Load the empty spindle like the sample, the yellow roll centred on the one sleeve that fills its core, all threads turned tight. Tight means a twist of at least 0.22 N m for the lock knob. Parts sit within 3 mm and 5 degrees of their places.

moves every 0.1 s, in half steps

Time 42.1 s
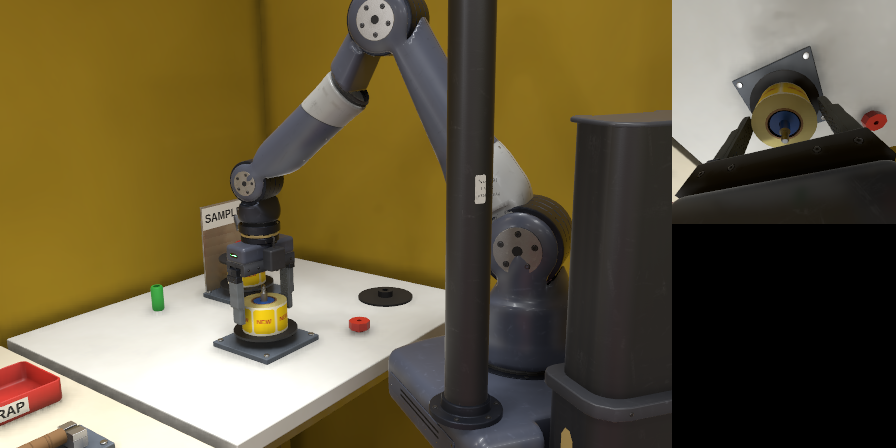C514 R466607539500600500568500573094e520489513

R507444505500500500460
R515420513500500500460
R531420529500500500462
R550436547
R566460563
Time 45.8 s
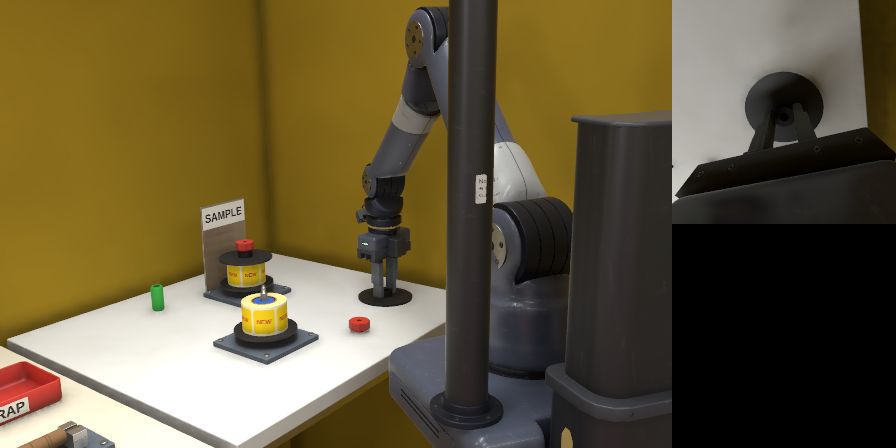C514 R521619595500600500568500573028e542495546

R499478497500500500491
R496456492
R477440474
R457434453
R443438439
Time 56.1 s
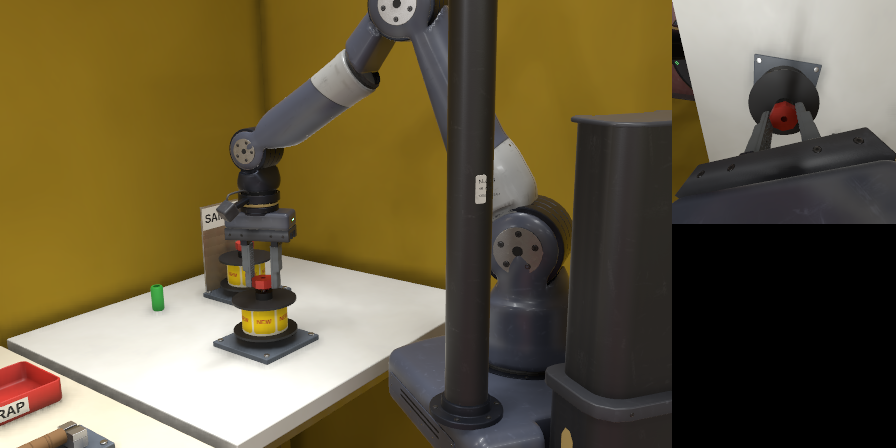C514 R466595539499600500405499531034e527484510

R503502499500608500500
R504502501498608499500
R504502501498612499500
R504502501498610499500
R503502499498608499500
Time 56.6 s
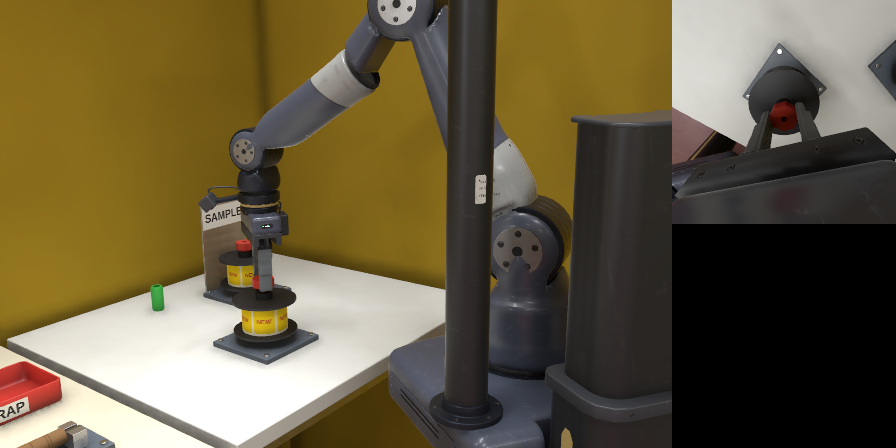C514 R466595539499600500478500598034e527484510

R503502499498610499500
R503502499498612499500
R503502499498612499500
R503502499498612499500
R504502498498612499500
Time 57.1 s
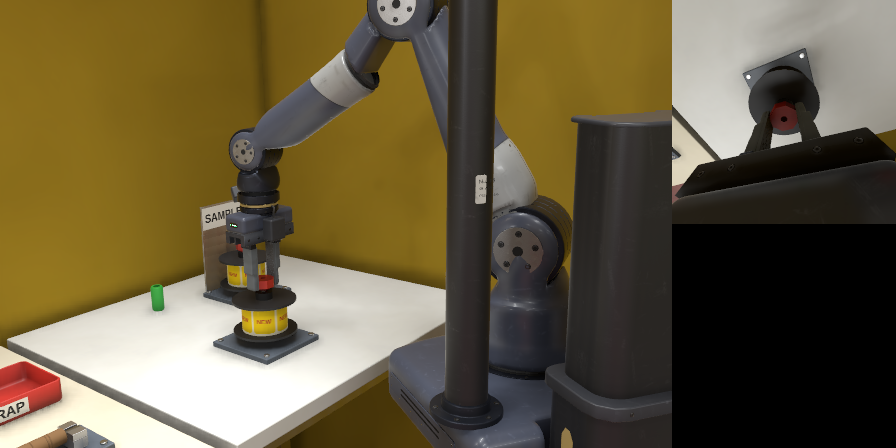C514 R466595539500600500565500576034e527484510

R504502498499610502500
R504502498499610502500
R503502499497610501500
R503502499497610501500
R503502499500610500500
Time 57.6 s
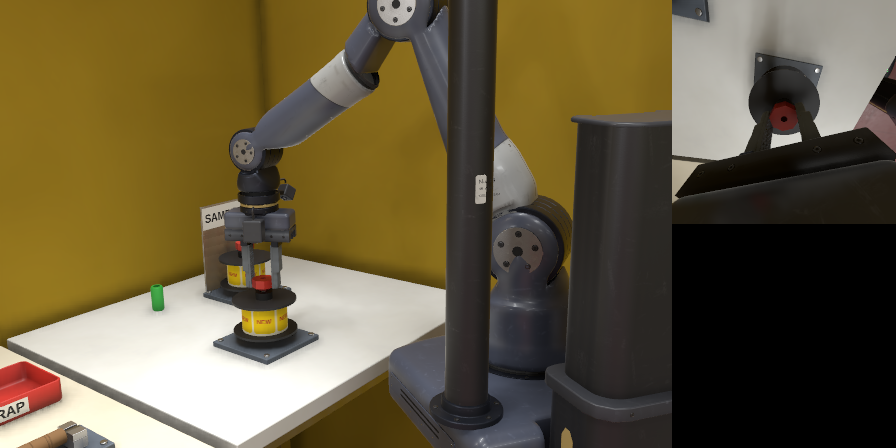C514 R467595539500600500596500472034e527484510

R503502499500610500500
R503502499499610502500
R503502499500612500500
R503502499500608500500
R503502499500598500500
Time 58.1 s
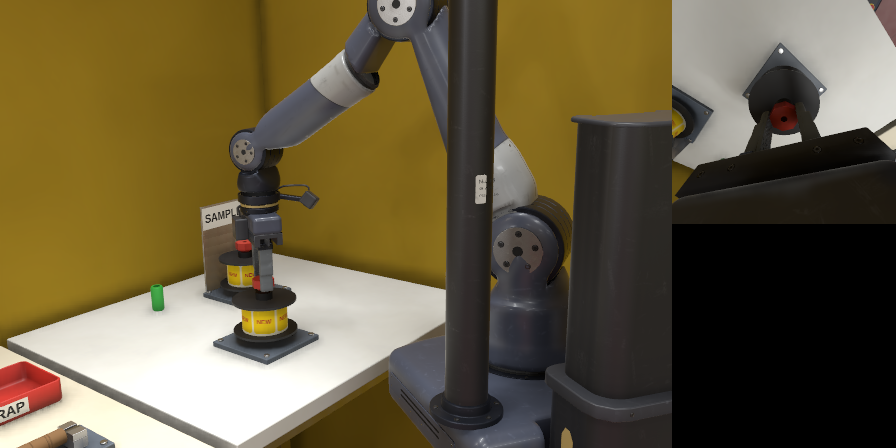C514 R467595539500600500525500403034e527484510

R503502499500580500500
R503502499500548500500
hold
hold
hold
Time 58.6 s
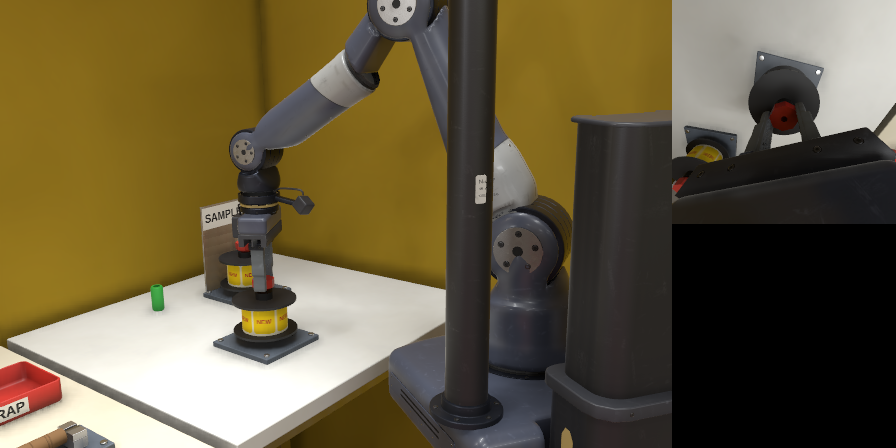C514 R467595539500600500487500401034e527484510

R503502499500500500512
hold
hold
hold
R503498499500482500500
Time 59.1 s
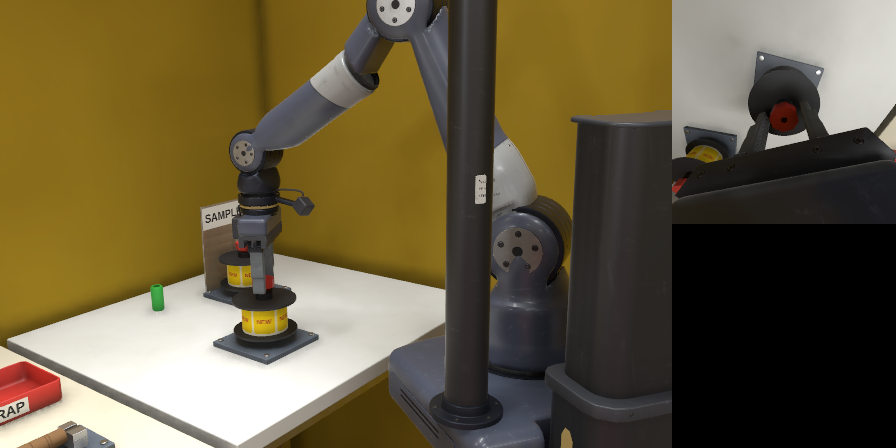C514 R467596539500600500489500401046e527484510

R503498499500450500500
R502498501499420502500
R502498501499398502500
R503498499500386500500
R501500498500384500500
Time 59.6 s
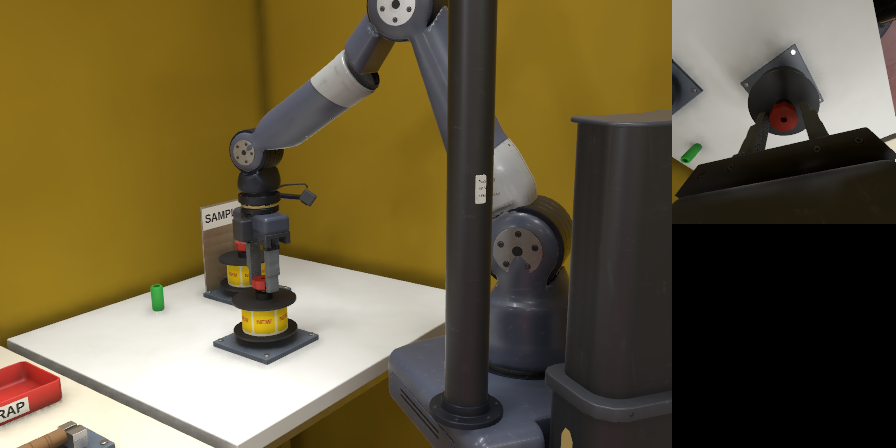C514 R467595539500600500568500427046e527484510

R501500498500382500500
R502498501500382500500
R503498499499384502500
R503500499499382502500
R503500499500382500500
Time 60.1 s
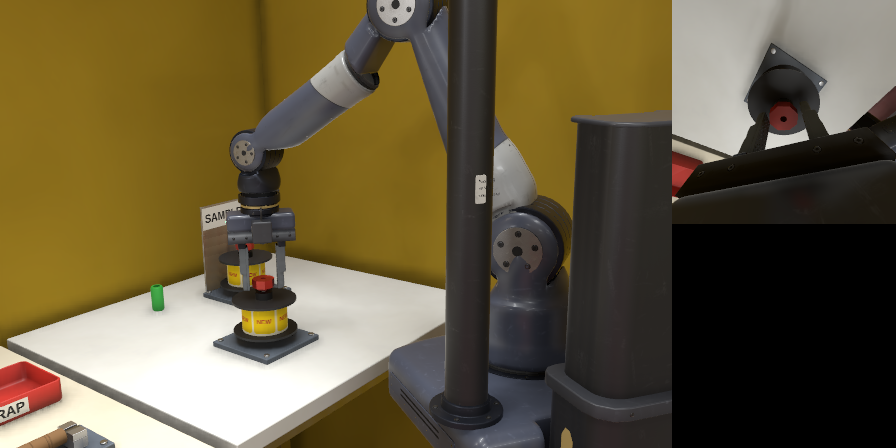C514 R467596539500600500596500529046e527484510

R502498501502382501500
R502498501500384500500
R503498499500382500500
R503500499500384500500
R503500499500382500500
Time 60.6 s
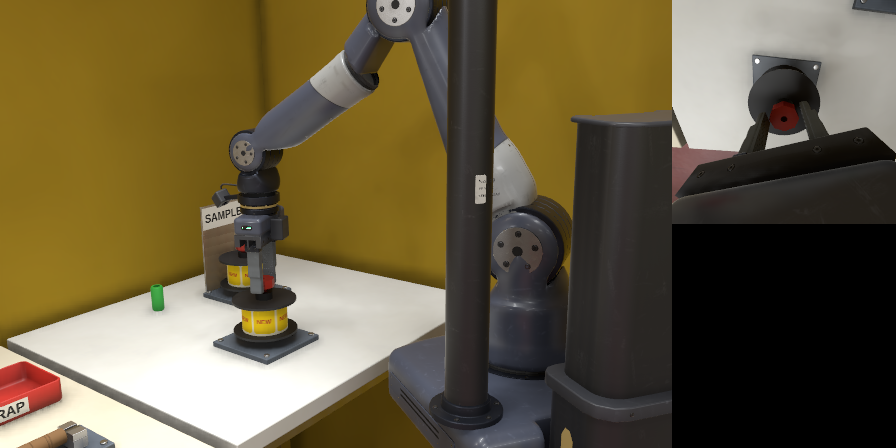C514 R467596539500600500516500599046e527484510

R503498499500384500500
R502498501499382502500
R503498499499382502500
R503500499502382501500
R503500499502382501500
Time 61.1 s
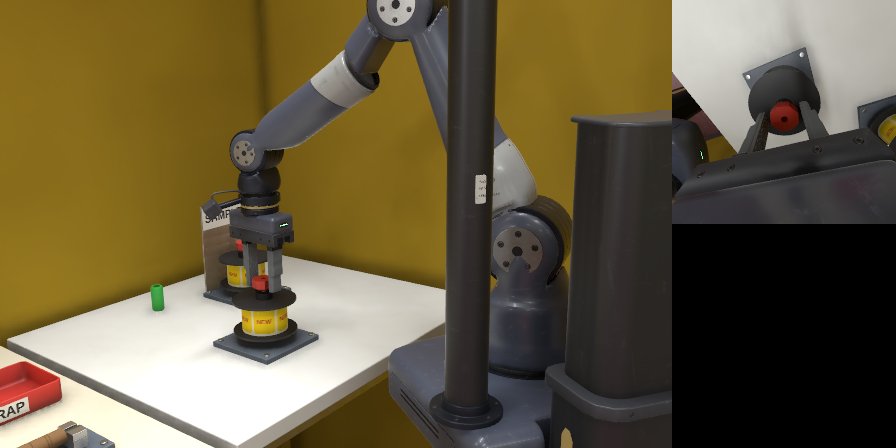C514 R467596539500600500418500558046e527484510

R502498501500384500500
R502498501500384500500
R503498499500384500500
R503498499500392500500
R503498499499408502500
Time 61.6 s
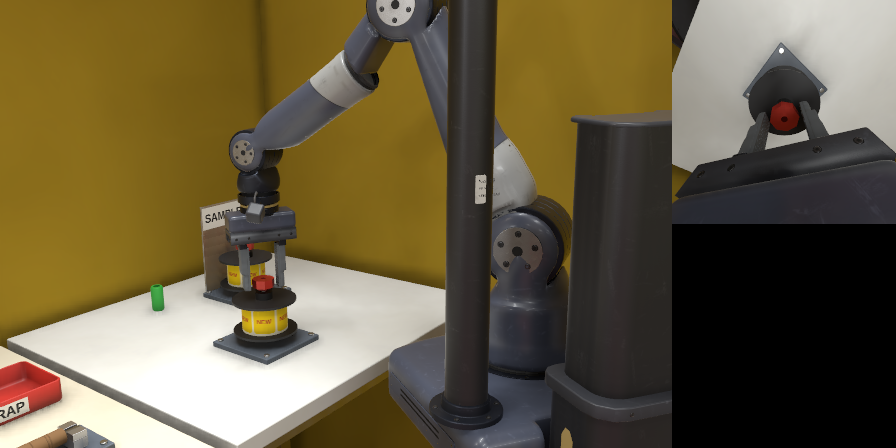C514 R467595539500600500410500457046e527484510

R503500499499434502482
R502500501502472501500
hold
R501498498500500500500
R503498499
hold
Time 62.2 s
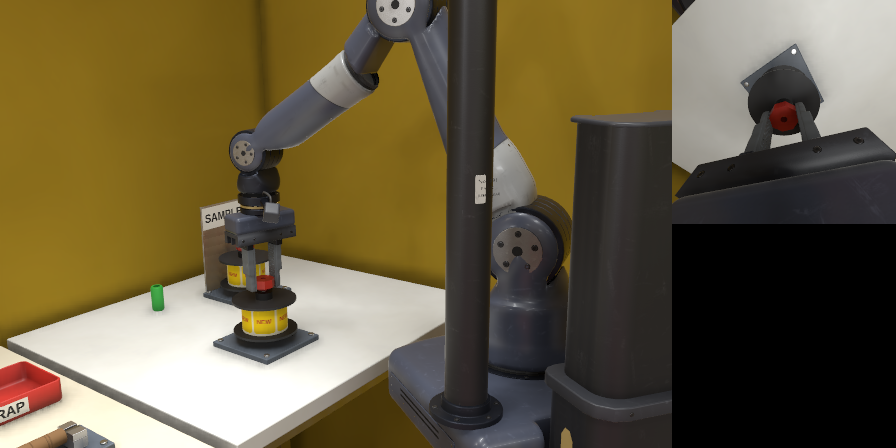C514 R466596539500600500421500439035e527484510

R503498499500518500500
R503498499500550500490
R503498499500580500500
R503498499500602500500
R503498499500612500500
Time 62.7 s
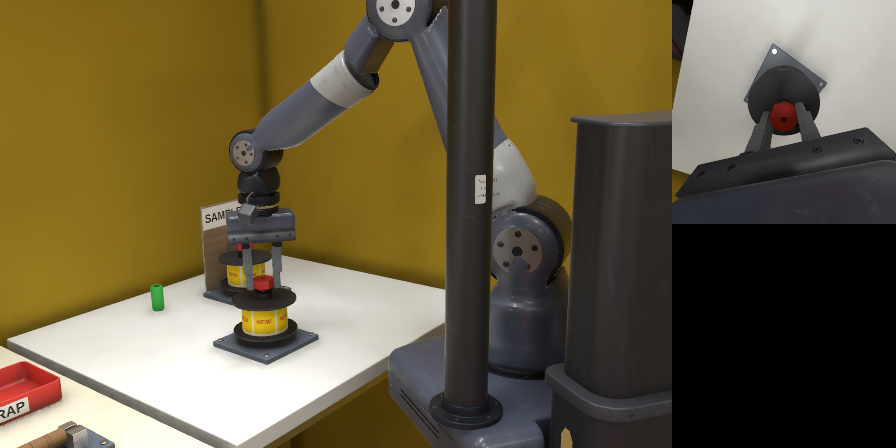C514 R466596539500600500401500490034e527484510

R503498499500618500500
R503498499500618500500
R503498499500618500500
R503498499498616499500
R503498499498618499500
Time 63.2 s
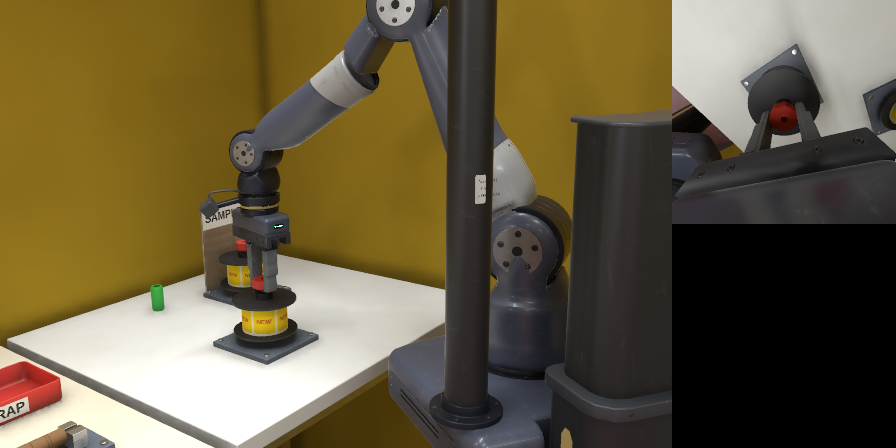C514 R466596539500600500447500585034e527484510

R503498499500618500500
R503498499500616500500
R503498499500618500500
R503498499500618500500
R503498499499616502500
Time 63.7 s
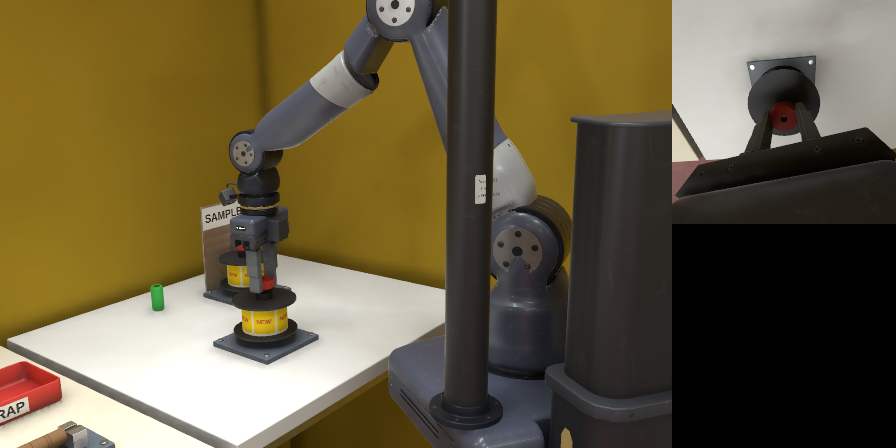C514 R467596539500600500553500585034e527484510

R503498499500618500500
R503498499500616500500
R503498499499616502500
R503498499500616500500
R503498499500616500500
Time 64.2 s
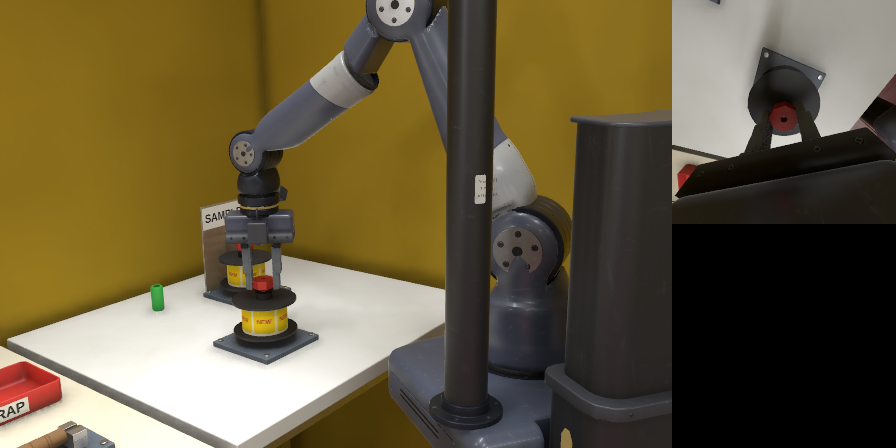C514 R466596539500600500599500489034e527484510

R503498499500616500500
R503498499500616500500
R503498499500616500500
R503498499500616500500
R503498499500610500500
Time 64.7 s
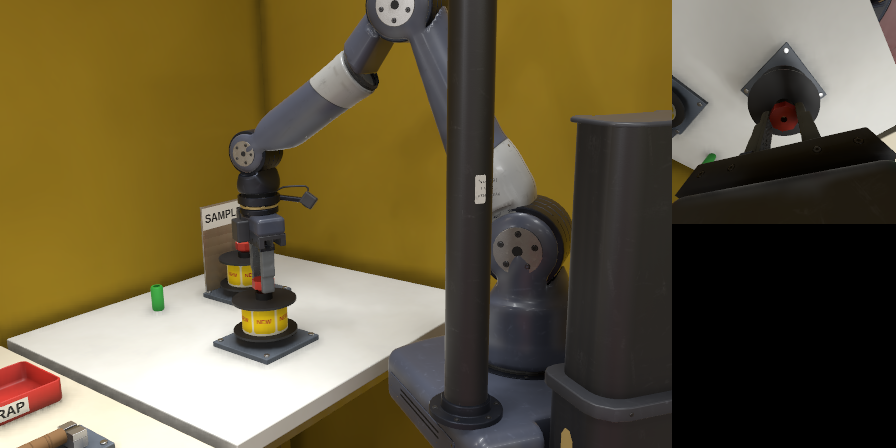C514 R466596539500600500546500411034e527484510

R503498499500594500500
R503498499500566500500
R503498499500530500500
hold
hold
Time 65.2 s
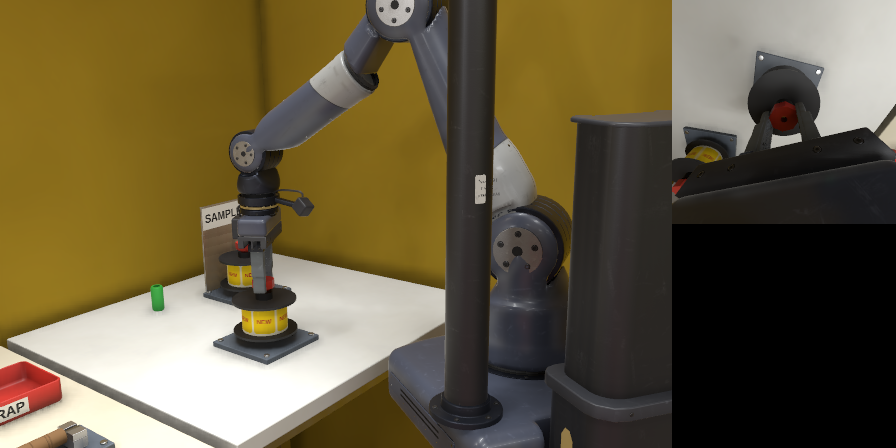C514 R466596539500600500487500401034e527484510

R503498499500500500512
hold
hold
hold
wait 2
R503500499500494500500
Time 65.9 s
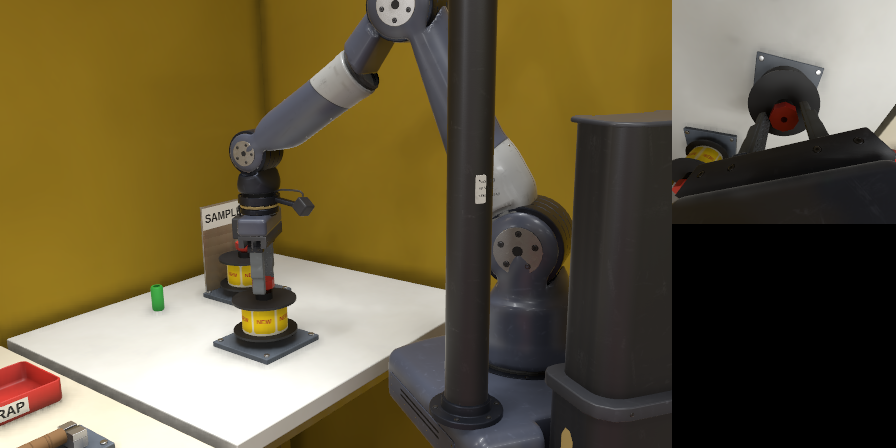C514 R467596539500600500487500401046e527484510

R503500499500466500500
R502500501500434500500
R500498500499408502500
R501498498499392502500
R503498499500386500500
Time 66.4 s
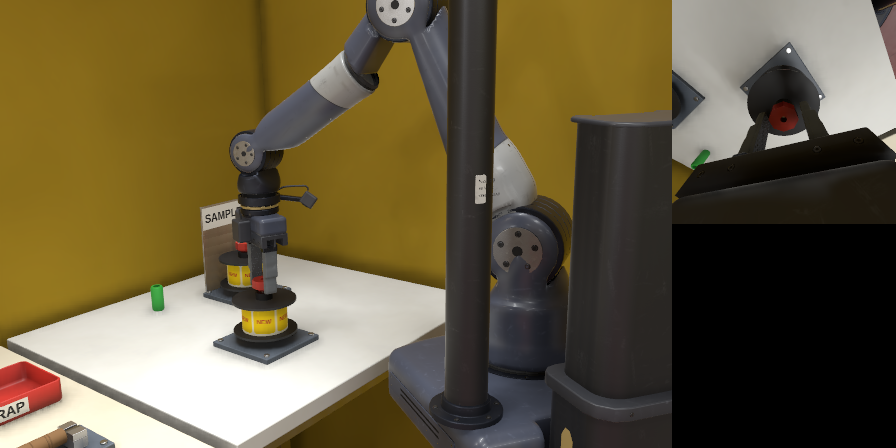C514 R467596539500600500561500420046e527484510

R503498499500384500500
R502498501500384500500
R503500499500384500500
R503500499499384502500
R503498499499382502500
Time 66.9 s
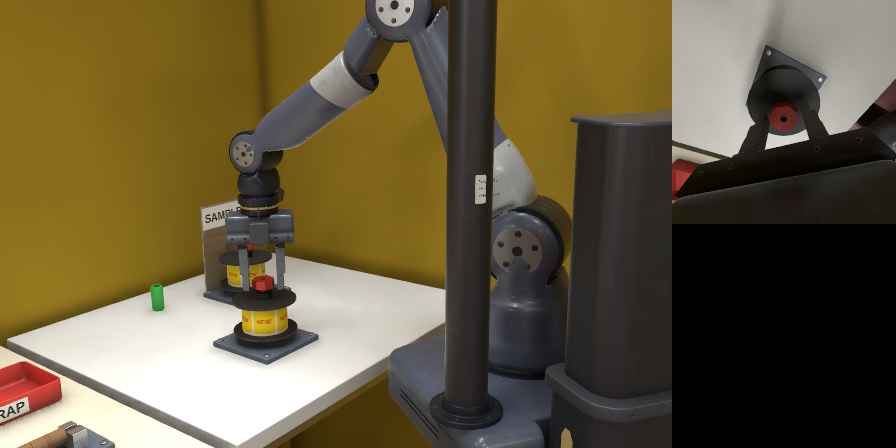C514 R467596539500600499598500519046e526484510

R502498501502384501500
R502498501502384501500
R503498499500384500500
R503500499500384500500
R503500499500384500500
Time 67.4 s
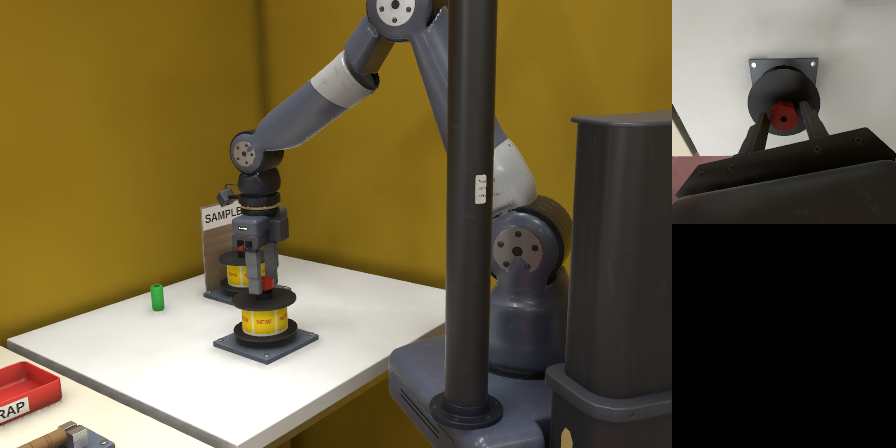C514 R467596539500600500526500596046e527484510

R503498499500384500500
R503498499500384500500
R502498501500384500500
R502500501500384500500
R503500499500384500500
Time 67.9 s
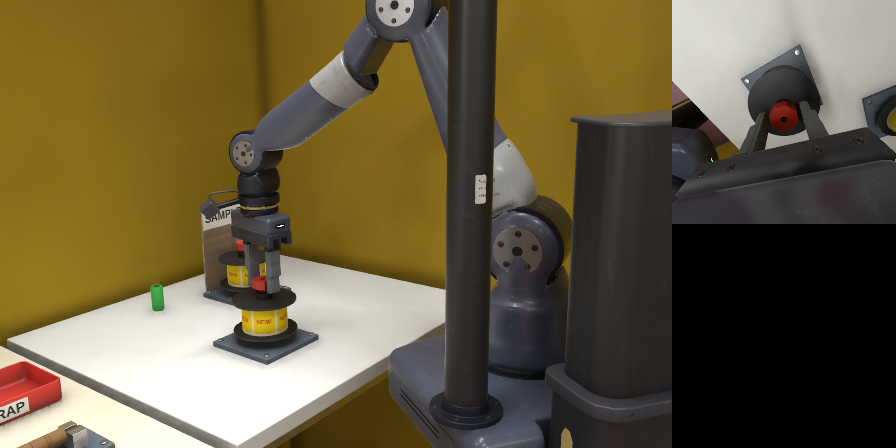C514 R467596539500600500425500567046e526484510

R503498499502382501500
R503498499501382503500
R501498498500384500500
R502498501500388500500
R502500501500400500500
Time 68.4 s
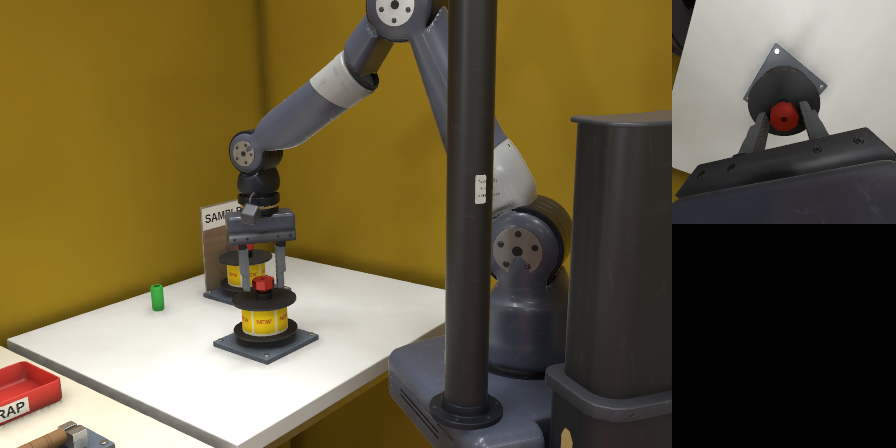C514 R467596539500600500406500465046e527484510

R503500499500418500482
R501498498500452500500
hold
hold
R503498499499506502500
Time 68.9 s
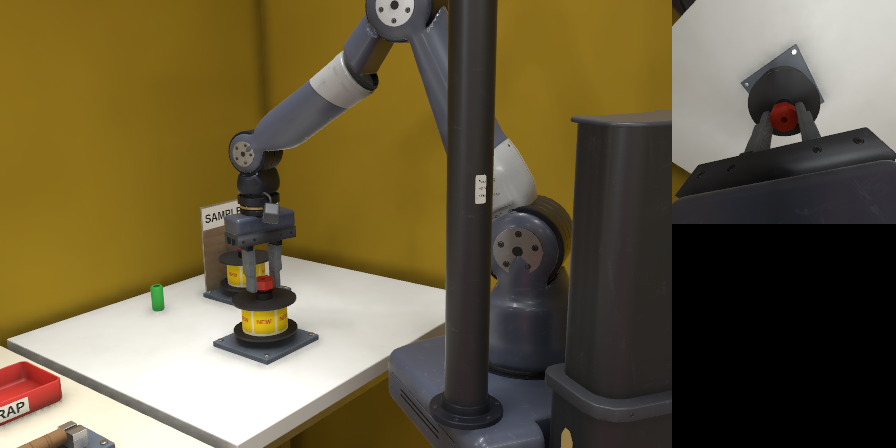C514 R467596539500600500421500439035e526484510

R503498499499534502500
R503498499500566500490
R503498499500592500500
R503498499500610500500
R503500499500616500500
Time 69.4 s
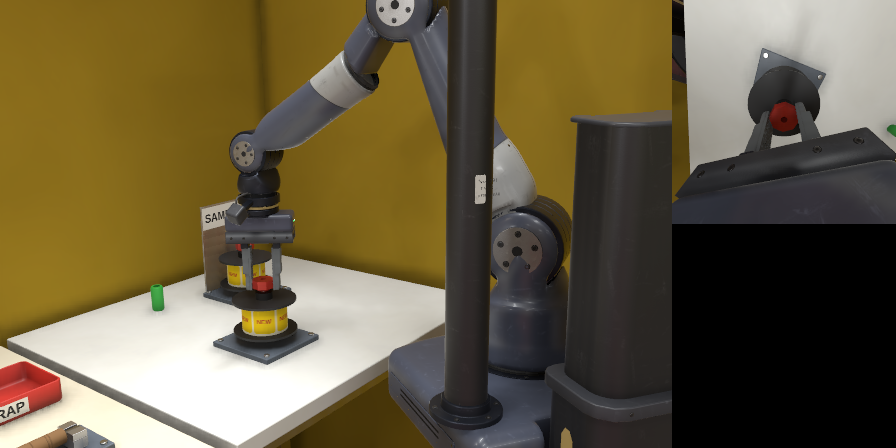C514 R466596539500600500400500501034e527484510

R503500499500618500500
R503500499500616500500
R503500499500616500500
R503500499498618499500
R503500499498618499500
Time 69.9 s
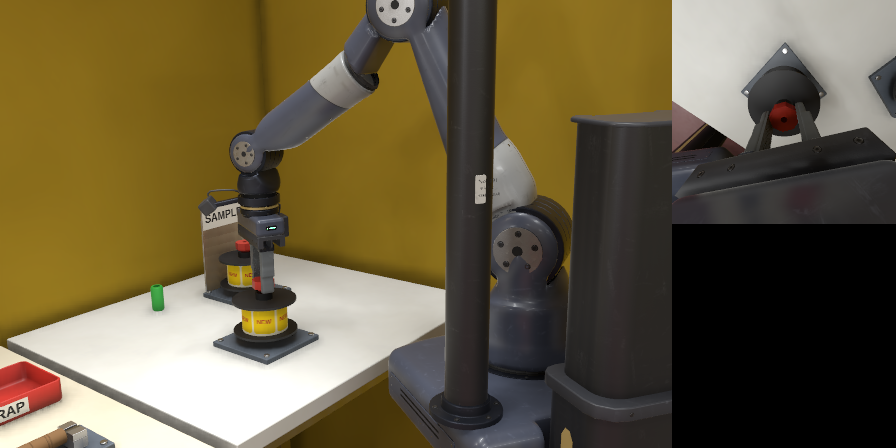C514 R466596539499600500467500595034e527484510

R503500499500618500500
R503500499498616499500
R503500499498616499500
R503500499500618500500
R503500499500616500500
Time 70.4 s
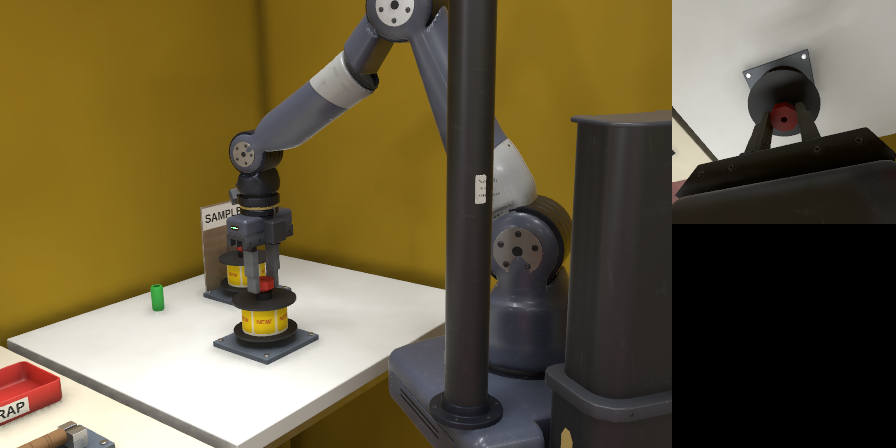C514 R466596539500600500570500571034e526484510

R503500499498618499500
R503500499500616500500
R503500499500618500500
R503500499500618500500
R503500499500618500500
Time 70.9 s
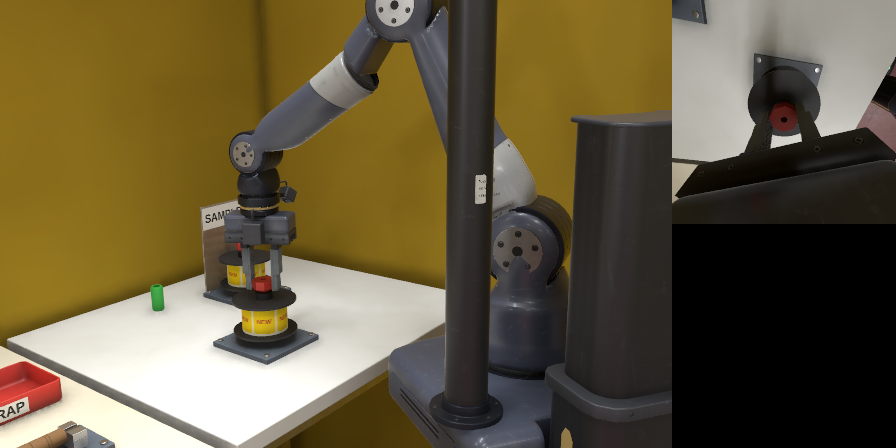C514 R467596539500600500595500468034e526484510

R503500499500618500500
R503500499500616500500
R503500499500618500500
R503500499500616500500
R503500499500600500500
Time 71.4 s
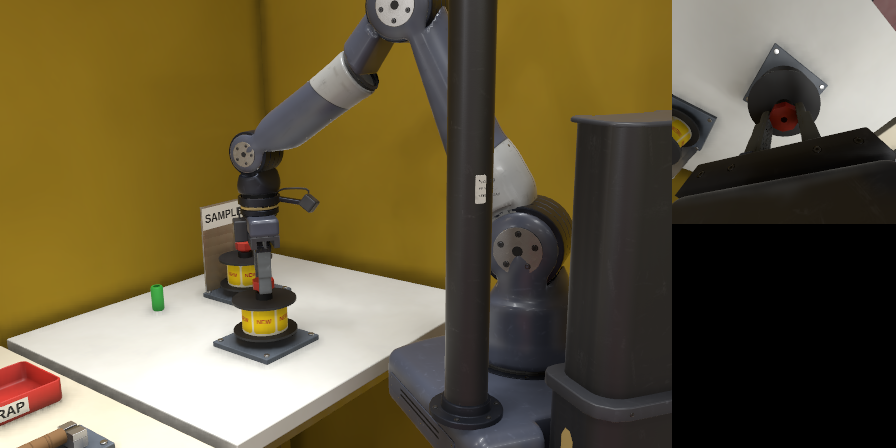C514 R467596539500600500516500401034e526484510

R503500499500580500500
R503500499500546500500
R503500499500518500500
hold
hold
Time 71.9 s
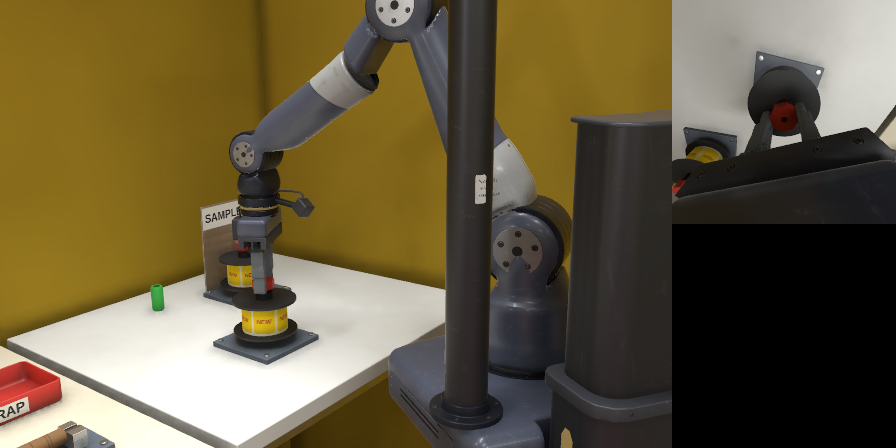C514 R467596539500600500486500401034e526484510

R503500499500498500512
hold
hold
hold
R500498500500496500500
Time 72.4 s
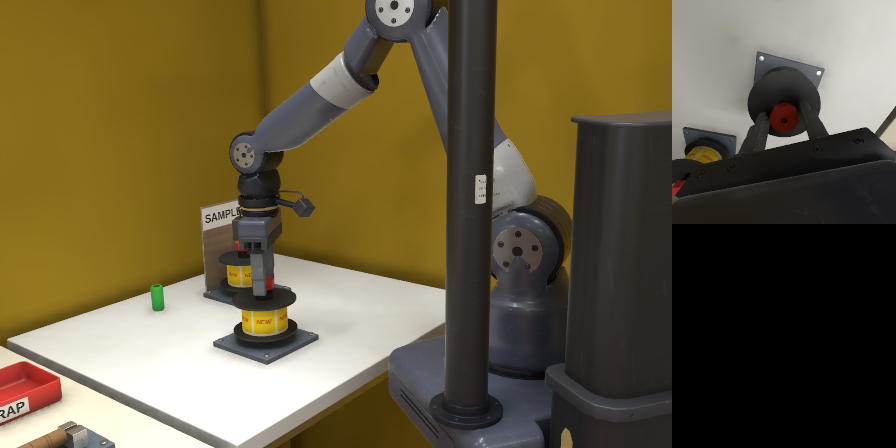C514 R467596539500600500487500401046e526484510

R500498500500468500500
R503498499499434502500
R503498499499408502500
R502498501500392500500
R502498501500386500500
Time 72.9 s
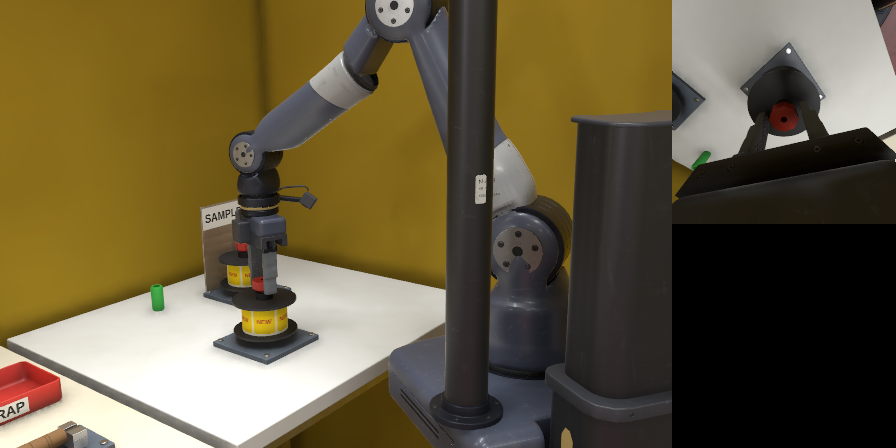C514 R466596539500600500560500420046e526484510

R503498499500382500500
R503498499501384503500
R503500499499382502500
R503500499500382500500
R502500501500382500500
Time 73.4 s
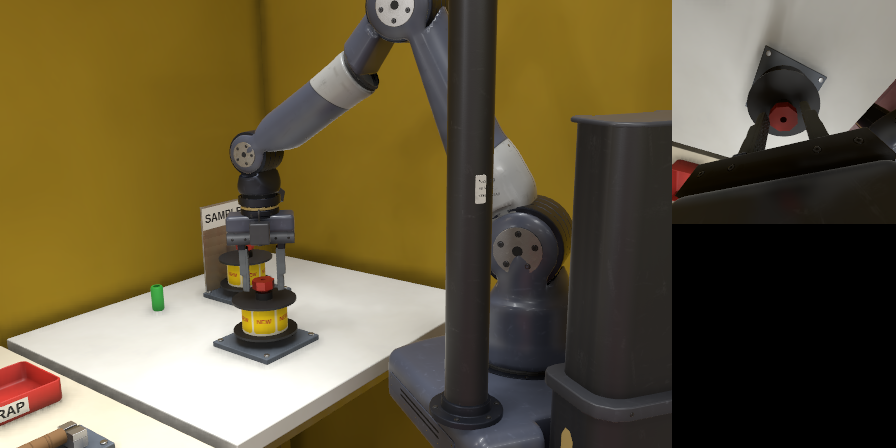C514 R467596539500600500600500508046e526484510

R503498499500384500500
R503498499500382500500
R501498498500384500500
R500500500500382500500
R502500501499382502500
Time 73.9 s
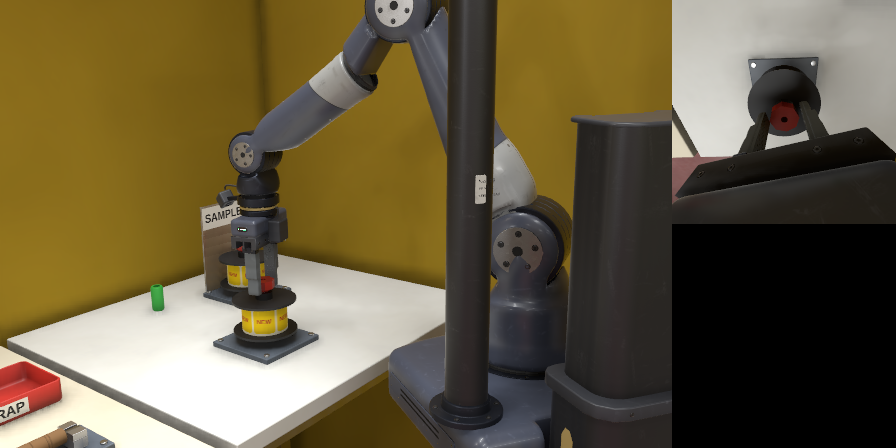C514 R466596539500600500527500596046e526484510

R503498499499382502500
R503498499502384501500
R503498499502382501500
R503498499500382500500
R503498499500384500500
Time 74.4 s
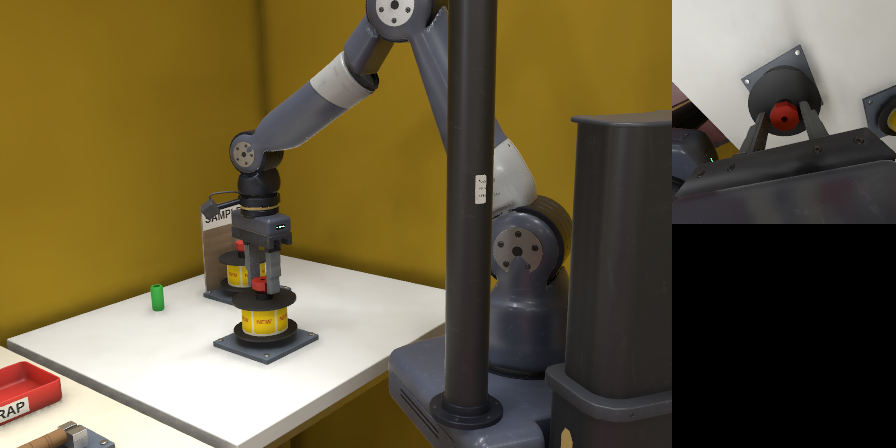C514 R467596539500600500425500567046e526484510

R502500501500382500500
R502500501500384500500
R503498499500382500500
R503498499499386502500
R503498499499400502500
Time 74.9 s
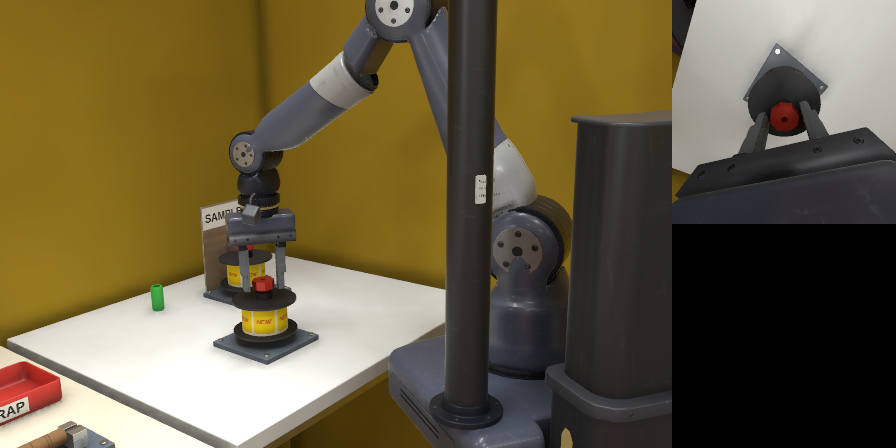C514 R467596539500600499406500465046e526484510

R502500501502420501482
R502500501502454501500
R503498499
R503498499500498500500
R503498499500506500500
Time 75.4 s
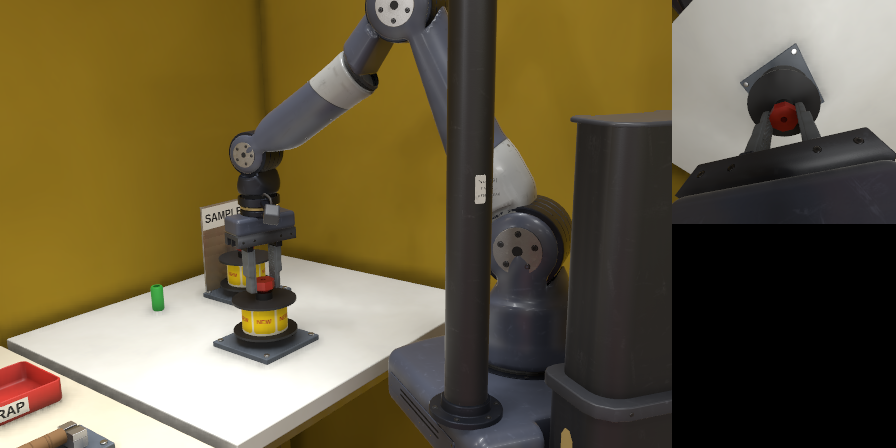C514 R466596539500600500420500439035e526484510

R503498499500534500500
R503498499500566500490
R503498499500592500500
R503498499500608500500
R503498499500616500500
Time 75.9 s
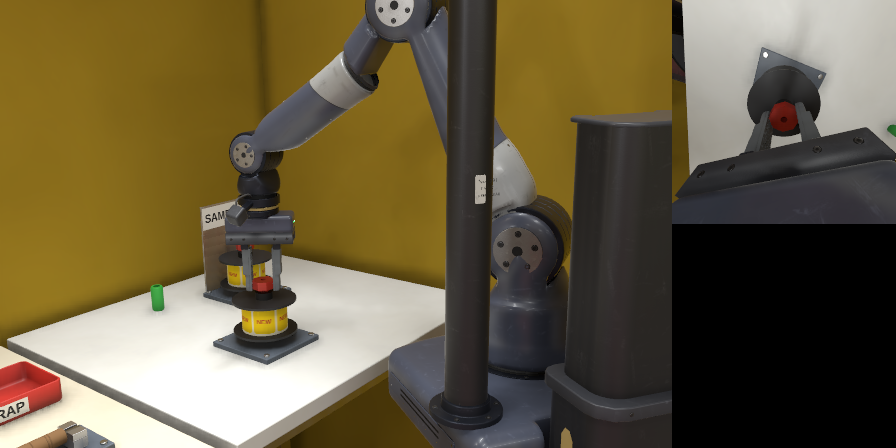C514 R466596539500600500400500501034e526484510

R503498499500618500500
R503498499500616500500
R503498499500618500500
R503498499500616500500
R503498499500616500500
